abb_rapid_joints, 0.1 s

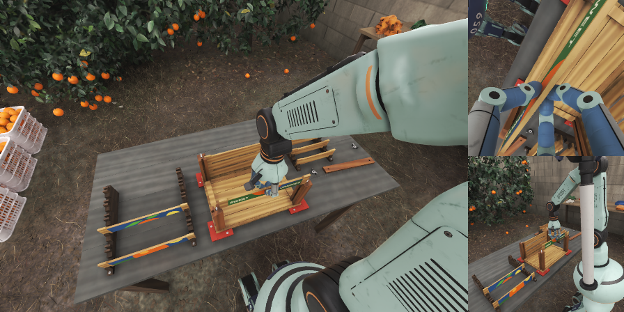R joints -1 -5 135 0 46 1, 272 7 213, -7 0 -100, 100 0 -7, 3, tips 0 -13 146, 4 4 145, -7 4 144. Torso joints 277. Base. Head -18 52. Camera 44 186 721, 59 -20 -79, -32 -95 0
MoveAbsJ [-1.4,-5.3,135.5,-0.1,45.9,1.4], vmax, fine, tool0;
g_MoveTo 2.6;
Set_thumb [0.0,-13.4,145.8];
Set_index [4.4,4.4,145.0];
Set_middle [-7.1,4.5,144.4];
Set_torso [277.3];
Set_base [0.0,0.0,0.0];
Set_head [-18.5,51.9];

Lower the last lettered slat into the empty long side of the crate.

MoveAbsJ [-1.6,-4.9,135.2,-0.4,46.0,1.6], vmax, fine, tool0;
g_MoveTo 0.0;
Set_thumb [0.0,-1.5,139.5];
Set_index [-8.4,-5.0,135.3];
Set_middle [5.1,-3.1,136.6];
Set_base [0.0,-0.1,0.0];
Set_head [-18.4,51.9];
